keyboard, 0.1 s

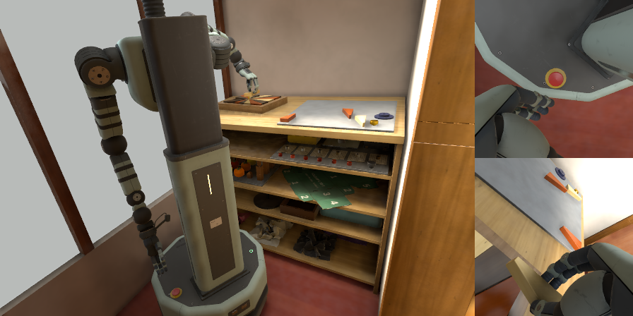R 57 231 1367, 1 100 0, 65 -1 -76, 20, tips 12 23 105, 20 54 105, 5 57 105, -9 36 47. L -355 725 717, 49 39 -78, 21 -92 -32, 81, tips 13 10 103, 18 -89 104, 3 -90 105, -11 -90 102. Base. Camera 1144, -4 40 91, 99 10 0

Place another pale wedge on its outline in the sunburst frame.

R> a18 f1 w21 e4 x14
